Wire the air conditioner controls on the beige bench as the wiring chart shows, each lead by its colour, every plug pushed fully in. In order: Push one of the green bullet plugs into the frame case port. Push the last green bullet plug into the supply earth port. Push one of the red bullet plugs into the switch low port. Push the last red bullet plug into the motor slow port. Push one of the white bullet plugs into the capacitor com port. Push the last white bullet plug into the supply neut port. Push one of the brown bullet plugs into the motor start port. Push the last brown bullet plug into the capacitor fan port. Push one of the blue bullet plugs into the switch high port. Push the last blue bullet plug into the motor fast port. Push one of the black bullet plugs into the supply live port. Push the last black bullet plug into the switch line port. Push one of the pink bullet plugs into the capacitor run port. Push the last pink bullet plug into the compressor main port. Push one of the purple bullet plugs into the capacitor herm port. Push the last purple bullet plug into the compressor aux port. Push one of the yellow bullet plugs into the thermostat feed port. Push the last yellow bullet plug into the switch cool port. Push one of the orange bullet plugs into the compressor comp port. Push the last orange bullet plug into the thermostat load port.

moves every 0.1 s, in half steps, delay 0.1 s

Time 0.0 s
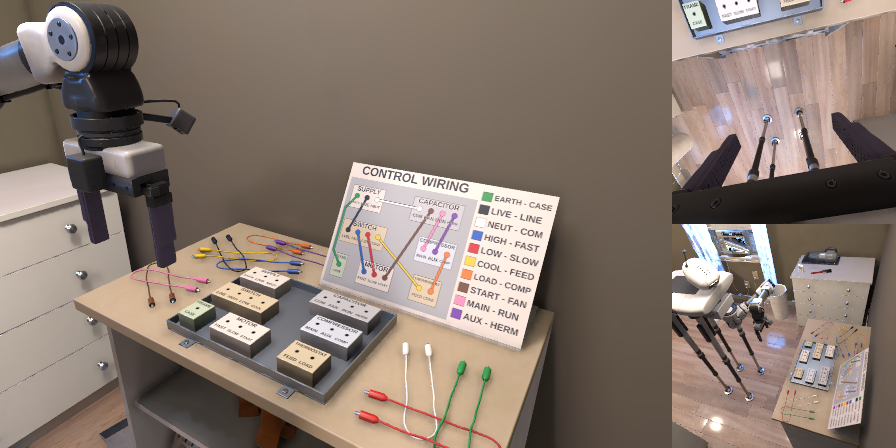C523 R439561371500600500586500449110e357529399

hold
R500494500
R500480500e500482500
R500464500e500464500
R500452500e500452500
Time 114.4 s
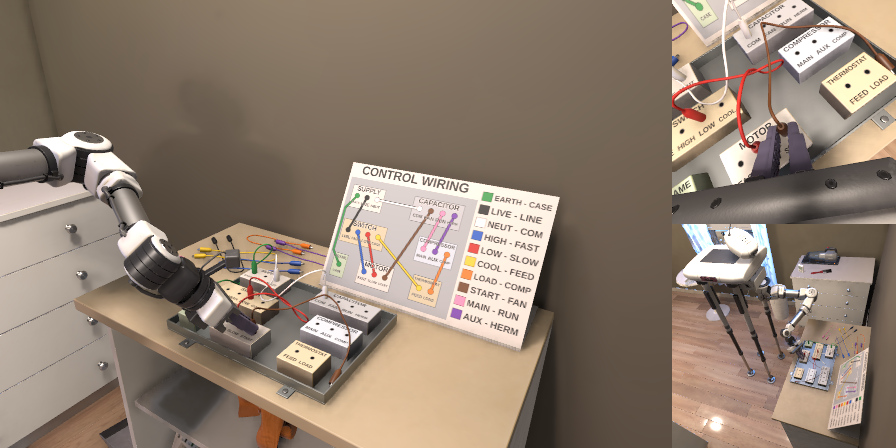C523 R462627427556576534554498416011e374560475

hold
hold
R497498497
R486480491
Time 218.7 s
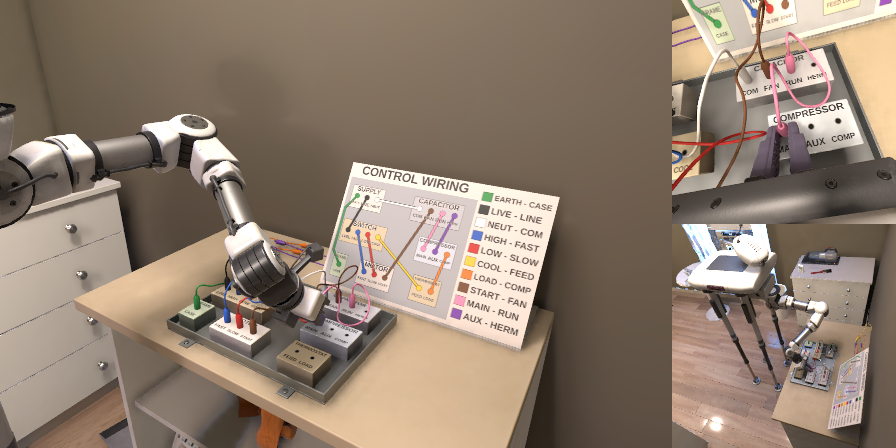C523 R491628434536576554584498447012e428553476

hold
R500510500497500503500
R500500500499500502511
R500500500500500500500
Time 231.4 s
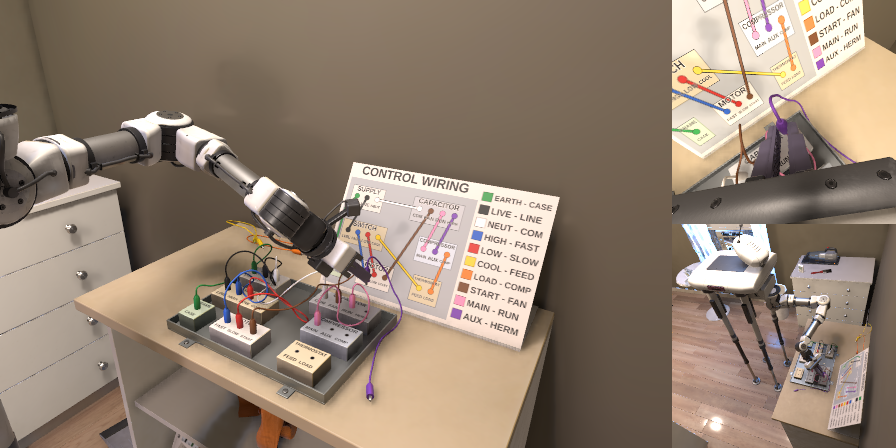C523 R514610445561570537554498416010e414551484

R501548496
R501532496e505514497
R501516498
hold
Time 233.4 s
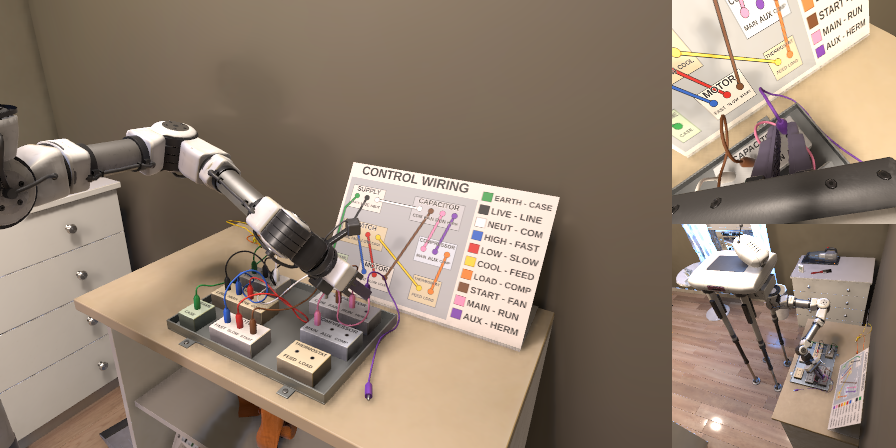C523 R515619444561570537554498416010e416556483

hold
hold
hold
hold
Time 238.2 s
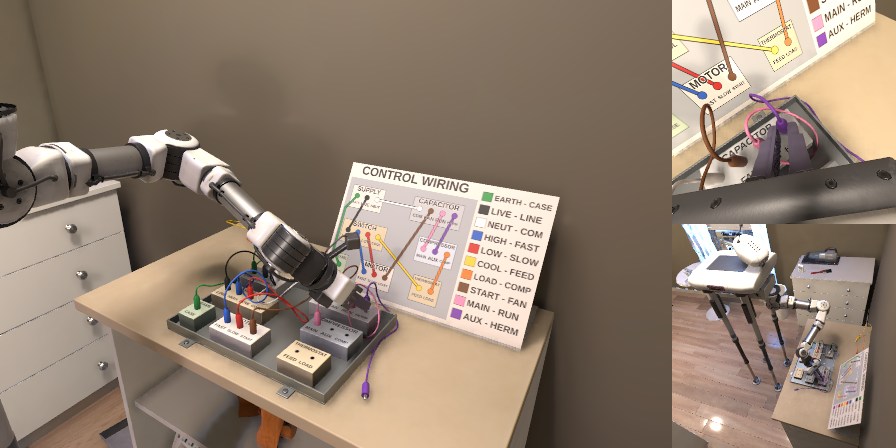C523 R515626444561570537554498416010e416561483

hold
hold
hold
hold
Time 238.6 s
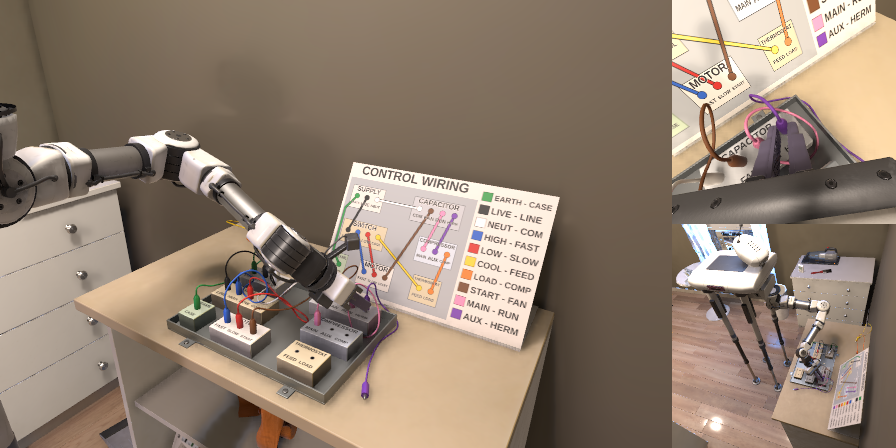C523 R515626444561570537554498416010e416561483

hold
hold
hold
R500514500
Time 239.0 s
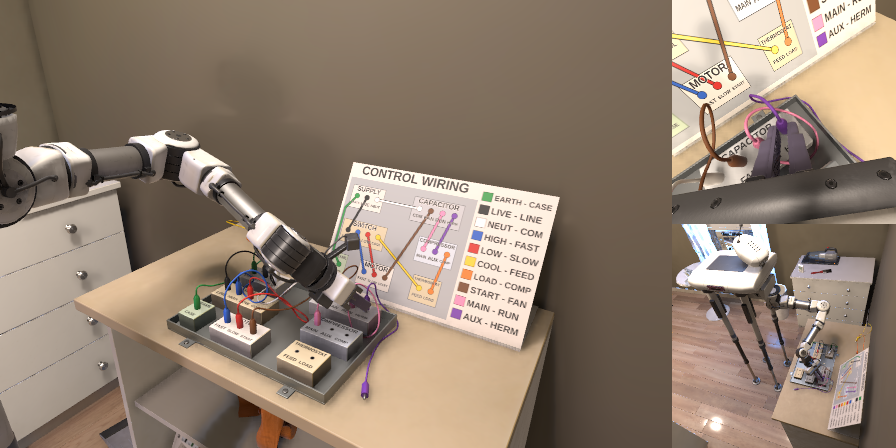C523 R515626444561570537554498416010e416561483

R500522500
R500528500e506508496
R500534500
hold
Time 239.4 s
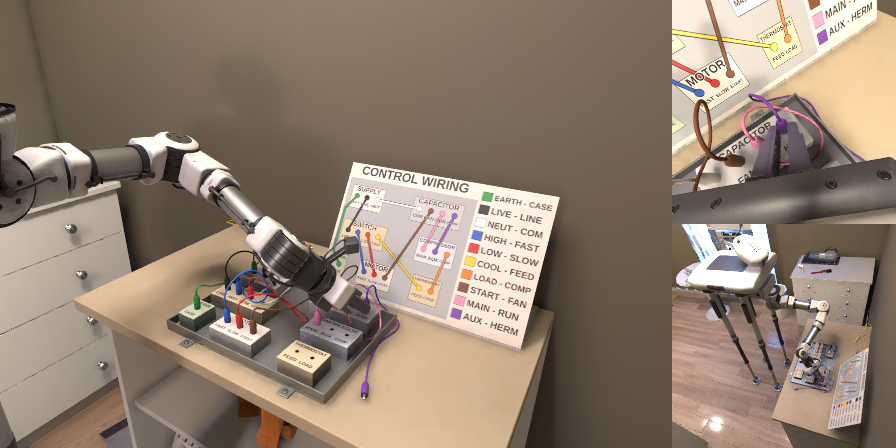C523 R515628444562569538554498416011e416562483

R500524500
hold
hold
hold
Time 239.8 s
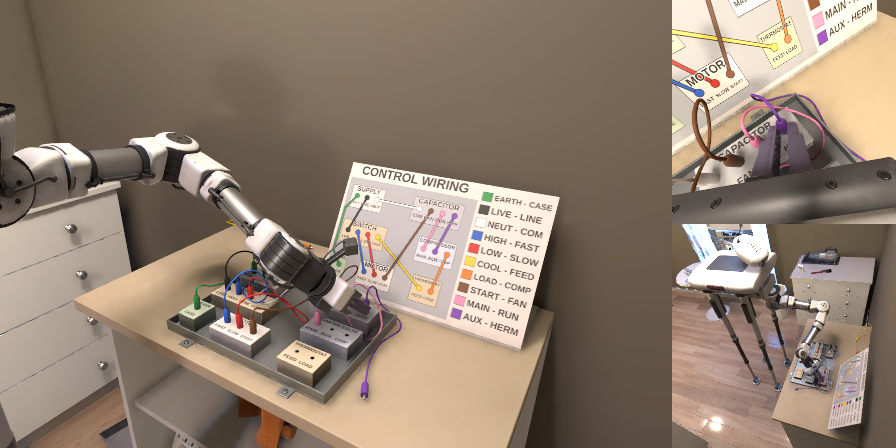C523 R515628444562568538554498416010e417562482

hold
hold
hold
hold
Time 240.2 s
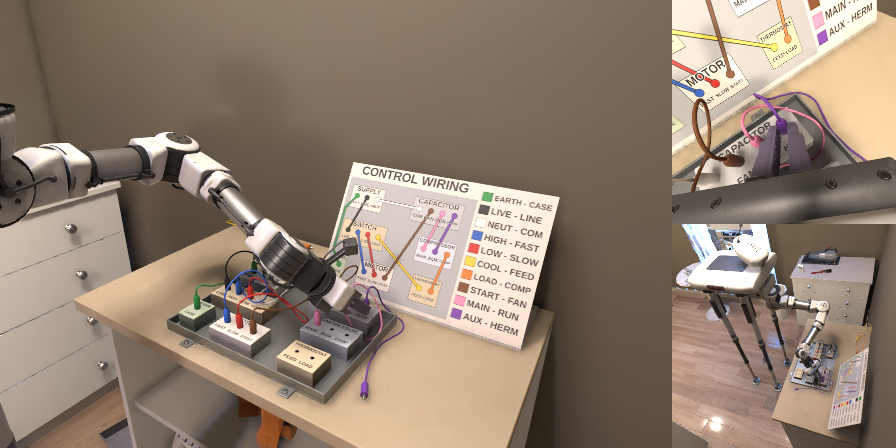C523 R515628444562568538554498416010e417562482

hold
hold
hold
R500522500
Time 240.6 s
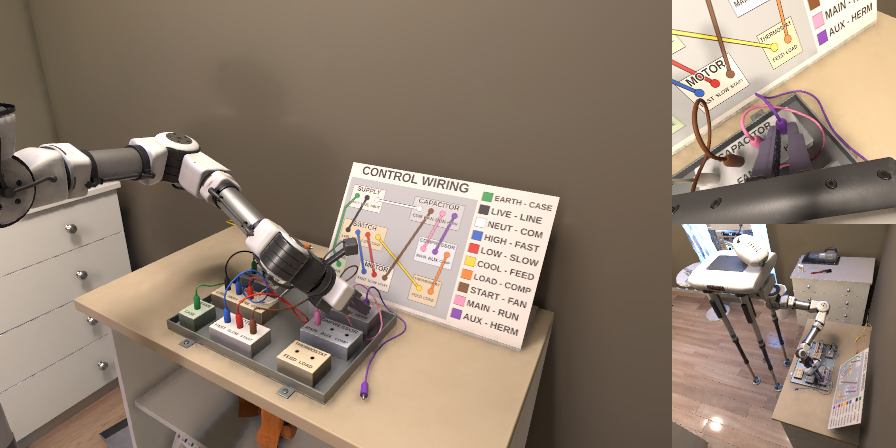C523 R515628444562568538554498416010e417562482

R500512500497500503500
R500502500500500500513
R500500500
hold
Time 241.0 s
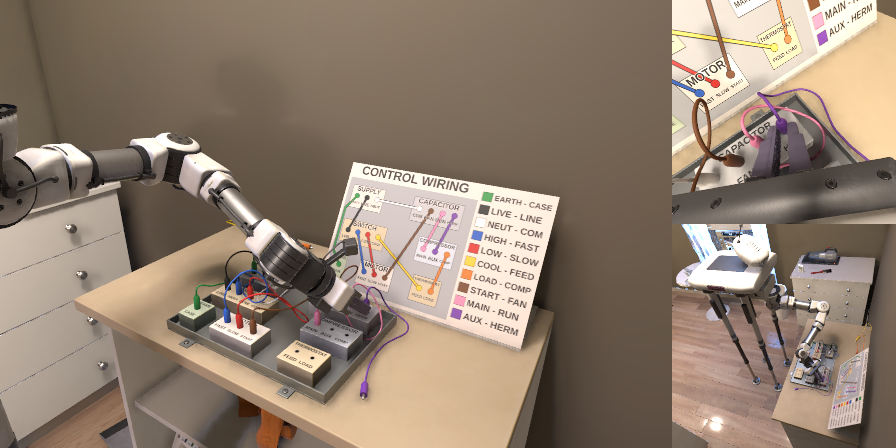C523 R515628444562568539554498416019e416562483

hold
R497496497
R485480489
R471458480e494470506
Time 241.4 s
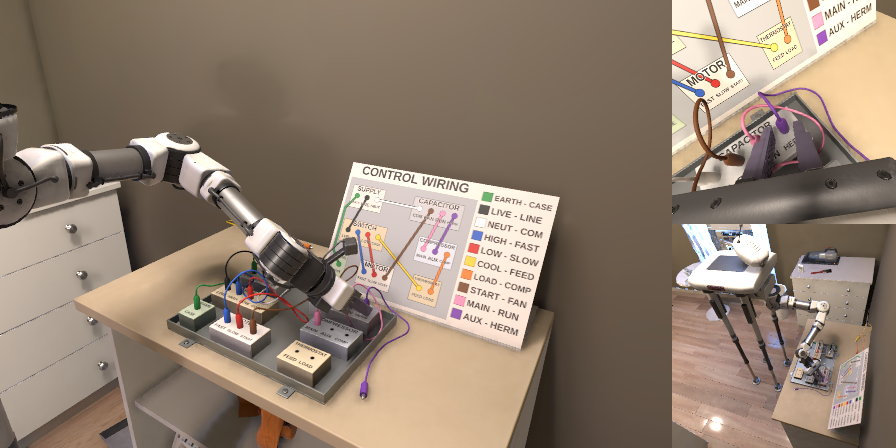C523 R514626443562568538554498416023e416562483

R471422480499498504500e493450508
R478392482496496507513e496438505
R489376484492494512500
R496378482488490517500e514430490
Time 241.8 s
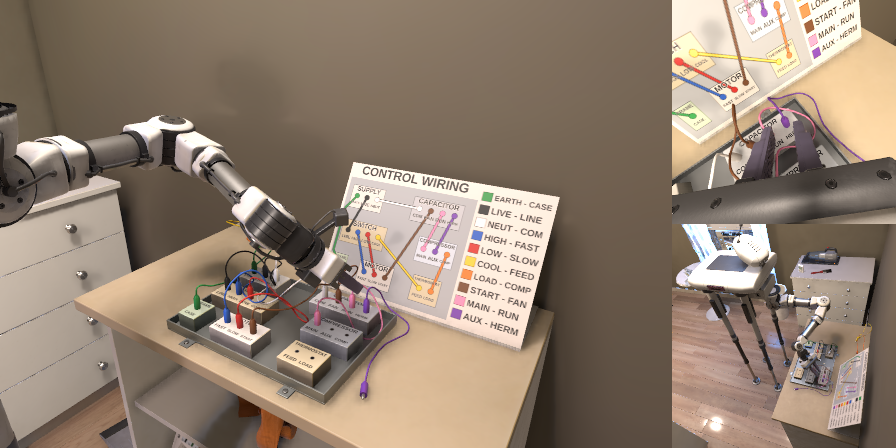C523 R509609440560571538555498417023e415553484

R501400466477482532500e540444475
R502428450463474547500e561464461
R502462437453470554500e572496454
R499488432446468554500e568520455
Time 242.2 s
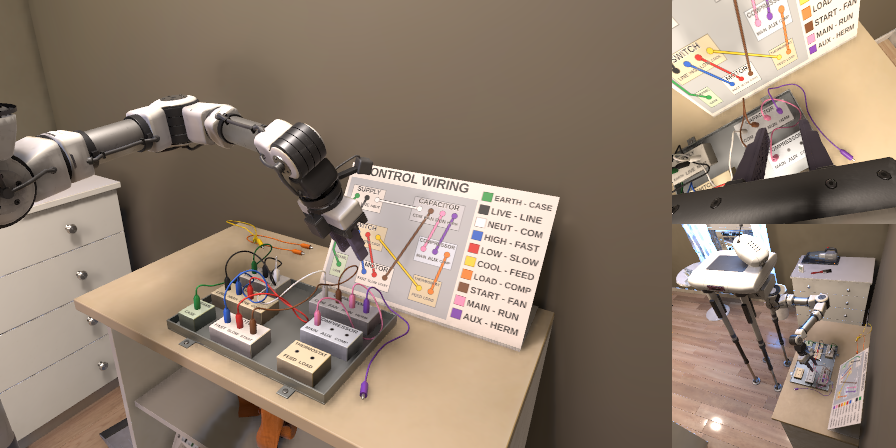C523 R508590430529592525569498428036e426542477

R500502430443468553500e561534457
R502502429442468548500
R505500428439468545500
R505504428436468540500
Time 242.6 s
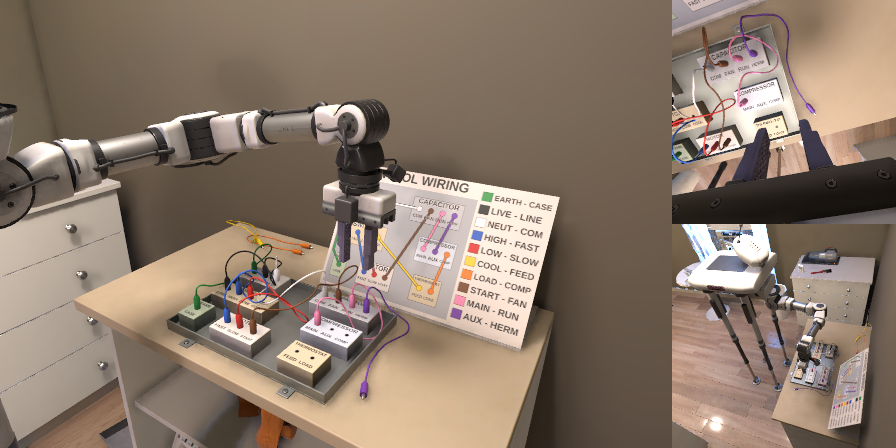C523 R509590417496600491583499444036e435548470

R507524429434468535500e515580480
R509550434436470529500e503590486
R511584449449476521500
R508610465466484514500
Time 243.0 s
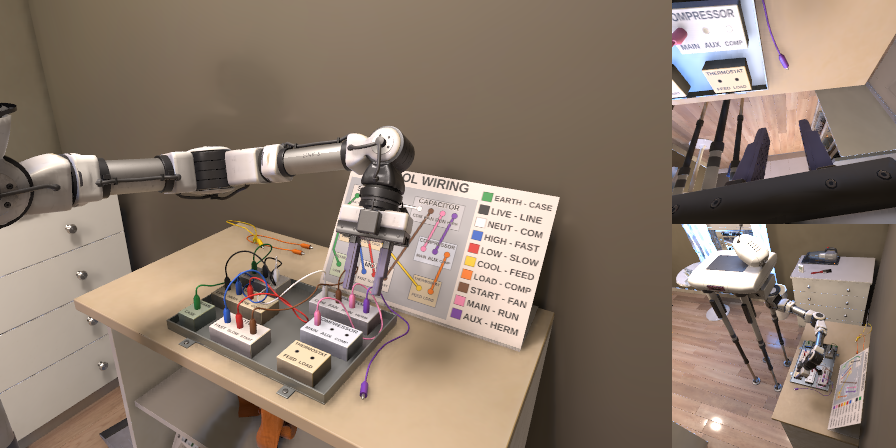C523 R511599402479579442594499465036e438569465

R504616476479490508500
R503608484484492505500
R503584491489494503500e489546488
R502558494
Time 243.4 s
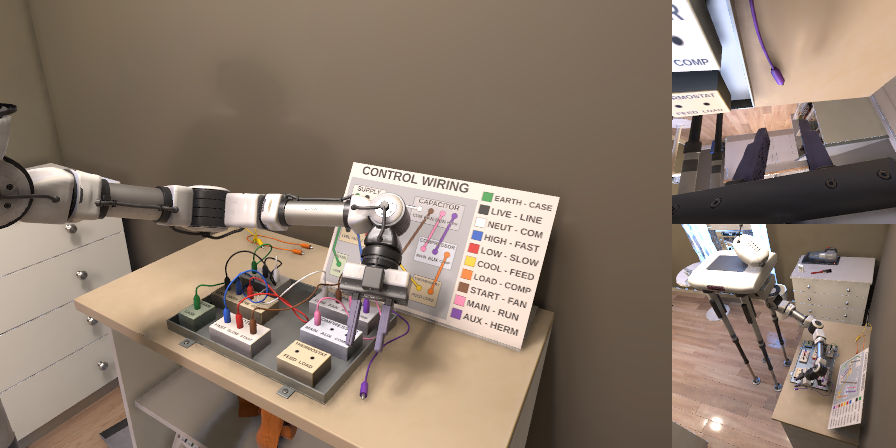C523 R511621399479569431596500471036e436584461

R501528498498498499500
hold
hold
hold
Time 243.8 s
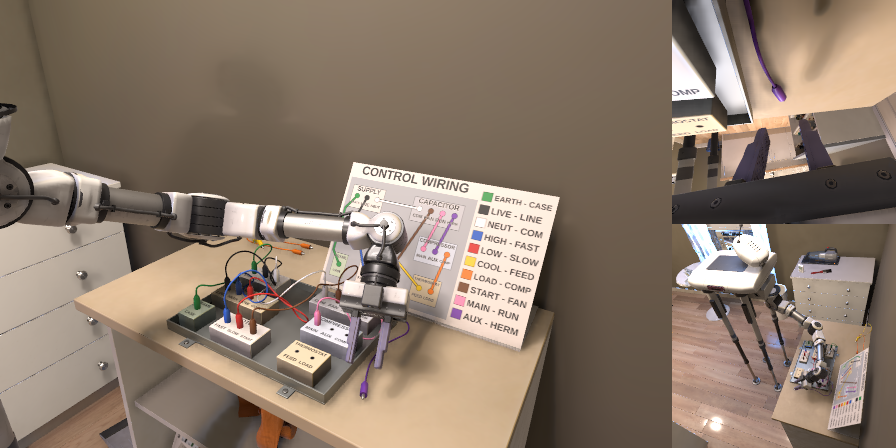C523 R512625398480569430596500472036e435586461

R500500500500500500491
hold
hold
hold
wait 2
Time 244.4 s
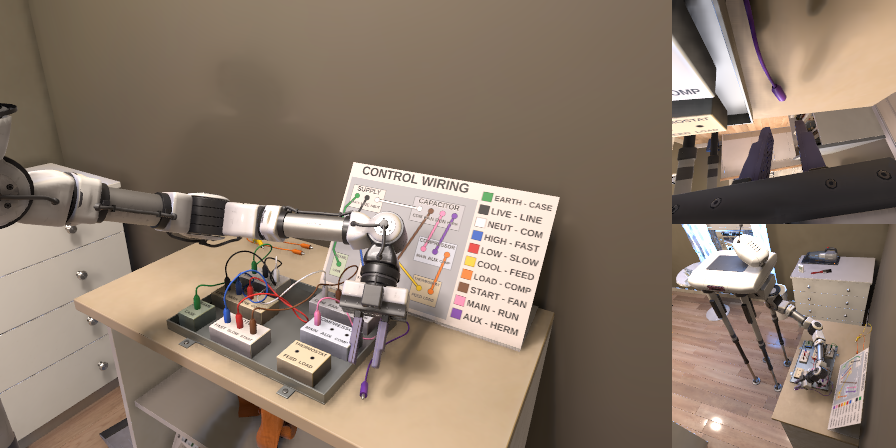C523 R512625398480569430596500472027e435586461

R500502500
R502516501503502499500
R503534499504504499500
R503546499504504499500
R503546499504502499500
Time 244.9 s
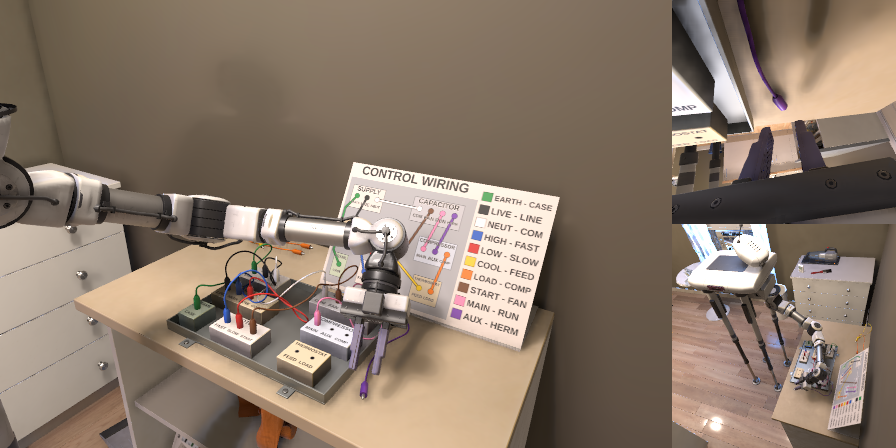C523 R512631398479570432595500470027e436587459

R504540501
R502532501
R500520500
hold
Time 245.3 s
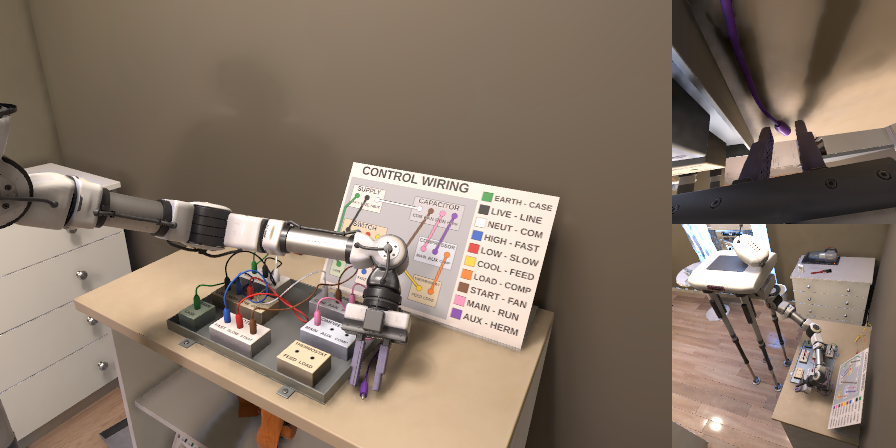C523 R512637398479571433595500470027e437590457

hold
R500502500501500498473
hold
hold
hold
